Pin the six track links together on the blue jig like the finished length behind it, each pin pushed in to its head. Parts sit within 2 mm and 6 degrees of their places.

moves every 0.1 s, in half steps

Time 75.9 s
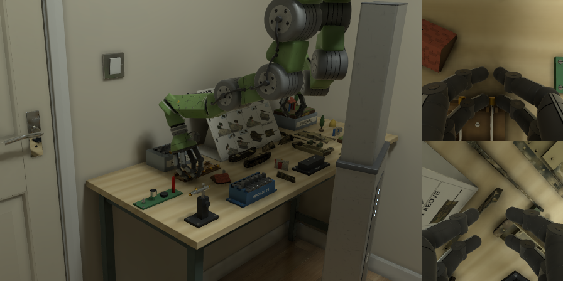C519 R595636730500600500600500499029t518478646i518523647m482522647r482478647e598585653 L487661610531591471431500428003t518507647i518488646m482489647r482511647e519580576

Li500505500m500501499r500499499
L500500497i500505500
Li500505500
Lt500496498i500504498m500507498r500493498
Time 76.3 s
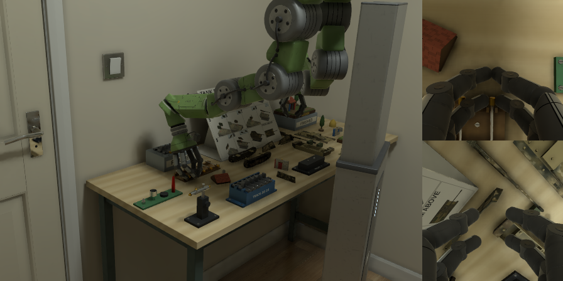C519 R595636730500600500600500499029t518478646i518523647m482522647r482478647e598585653 L487661610531591471431500428000t518505648i518492647m482489647r482511647e519580576

Lt500495497i500505497m500508497r500492497
Lm500508498r500492498
hold
L500494497
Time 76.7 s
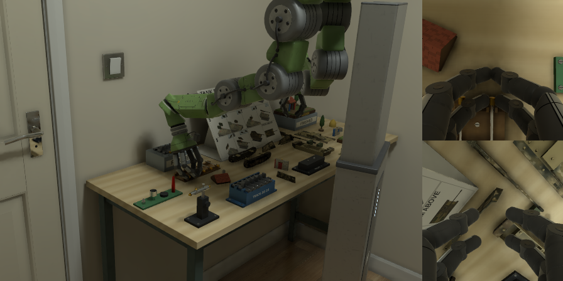C519 R595636730500600500600500499029t518478646i518523647m482522647r482478647e598585653 L487661610531591471431500428000t518504646i518492646m482490647r482510647e519580576

L500468497
L506438495i500504498
L525420483
L551422468
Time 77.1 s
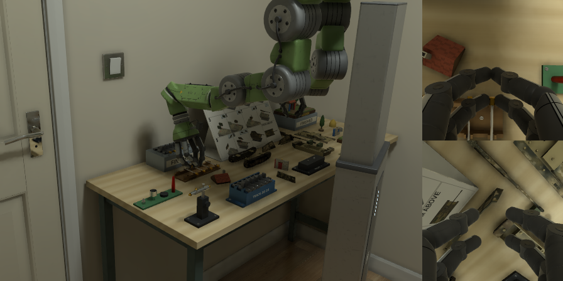C519 R595636730500600500600500499029t518478646i518523647m482522647r482478647e598585653 L490648608530591471431500428000t518504646i518491646m482490647r482510647e523576573

Re500502500 L583450448t500497499e572490436
L608482431
R500498497 L619498425499500498500i500504498
L621500424e591510406
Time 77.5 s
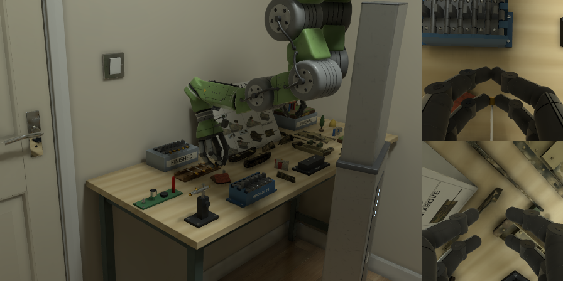C519 R595636730500600500600500499029t518478646i518523647m482522647r482478647e598585653 L512644595529592472431500428000t518504647i518491646m482490647r482510647e540574557

Re498502501 L619502425499500498500e586520402
Re500498500 L619502425e579518400
L619500425
L618502421499500498500
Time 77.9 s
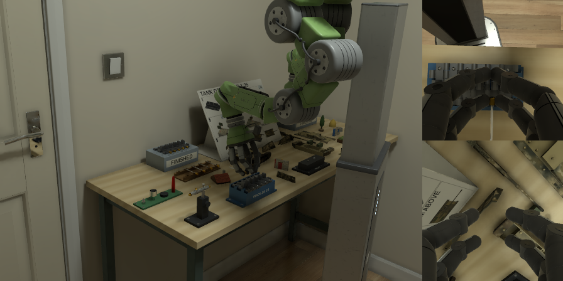C519 R595636730500600500600500499029t518478646i518523647m482522647r482478647e598585653 L536644579528592472431499428000t518504646i518491646m482490647r482510647e557577535

L606502418
L590502414
L568506412
L544514413500500497500
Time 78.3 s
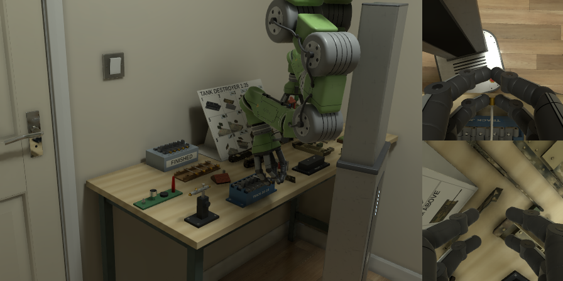C519 R595635729500600500600500499029t518478646i518523647m482522647r482478647e598585653 L553645562528592472430500428000t518504646i518491646m482490647r482510647e566582511

L524532436t500498498i500503498
L509548470
L498542494i500503499
L491526505
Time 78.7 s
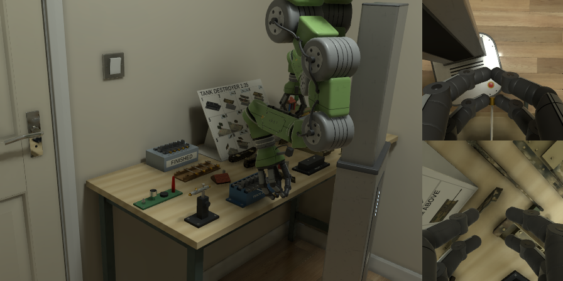C519 R595635729500600500600500499029t518478646i518523647m482522647r482478647e598585653 L555653556529592472431500428000t518504646i518491646m482490647r482510647e571584505

L492512506
hold
L500500500
hold
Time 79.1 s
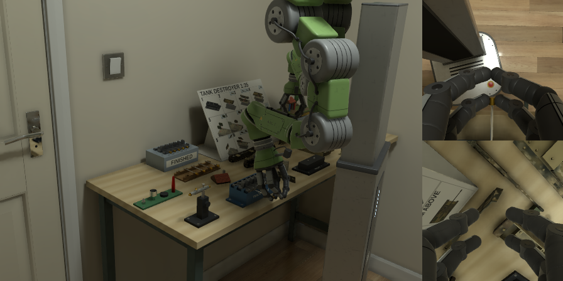C519 R595636730500600500600500499029t518478646i518523647m482522647r482478647e598585653 L554654557529592472431500428000t518504646i518491646m482490647r482510647e571586507

hold
Li500504499
hold
L498500501
Lt500497499
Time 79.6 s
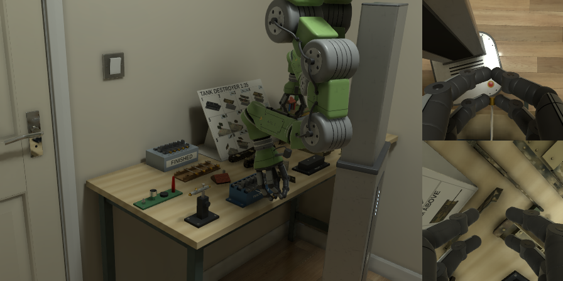C519 R595636730500600500600500499029t518478646i518523647m482522647r482478647e598585653 L554654557529592472431500428000t518504646i518491646m482490647r482510647e571586507

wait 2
L499500498
L496500501
L494500502
L494500502
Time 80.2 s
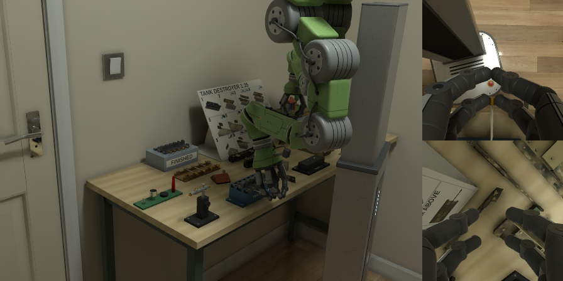C519 R595635729500600500600500499029t518478646i518523647m482522647r482478647e598585653 L553654558529592472431500428000t518504646i518491646m482490647r482510647e571586508

L495500504
L495500504
hold
hold
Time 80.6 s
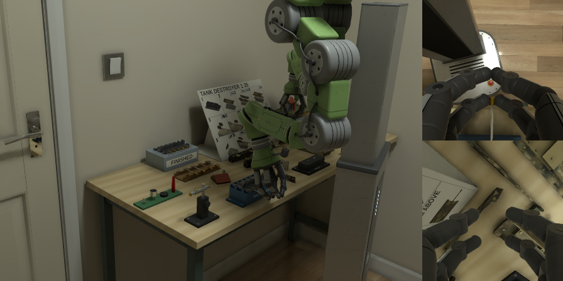C519 R595636730500600500600500499029t518478646i518523647m482522647r482478647e598585653 L552654558529592472431500428000t518504646i518491646m482490647r482510647e571586509

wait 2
L495498504
L490498510i500503499
L482500516
L477500523
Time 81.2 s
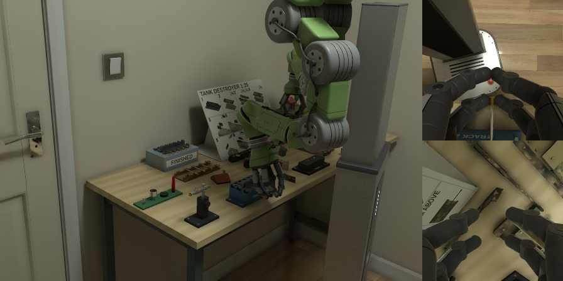C519 R595635729500600500600500499029t518478646i518523647m482522647r482478647e598585653 L550654560529592472431500428000t518504646i518491646m482490647r482510647e570587512

L472500527t500498499
L470500526
L476500521
L484500515
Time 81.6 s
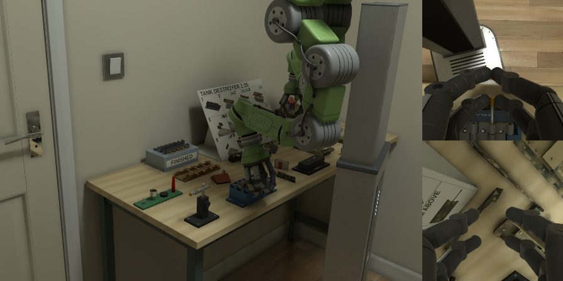C519 R595636730500600500600500499029t518478646i518523647m482522647r482478647e598585653 L544654566529592472431500428000t518504646i518491646m482490647r482510647e568589519

L492500506
hold
hold
hold
L500500500t500499499i500502499m500506497r500494497
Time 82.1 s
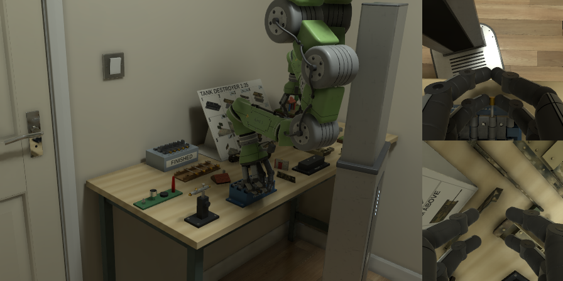C519 R595636730500600500600500499029t518478646i518523647m482522647r482478647e598585653 L543654567529592472431500428000t518504646i518491646m482490647r482510647e567590520

L498500501t500504500i500498500m500502498r500498498
Lt500510500i500494500m500497499r500503499
L500498497t500510501i500493501m500496500r500504500
L508498491m500496500r500504500
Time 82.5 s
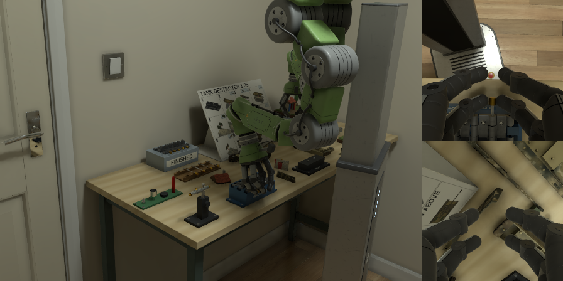C519 R595636730500600500600500499029t518478646i518523647m482522647r482478647e598585653 L543654567529592472431500428012t518514646i518486647m482487647r482513647e567590520

L518498484
L523500487i500499500m500499500r500501500
L522500496
L515500506
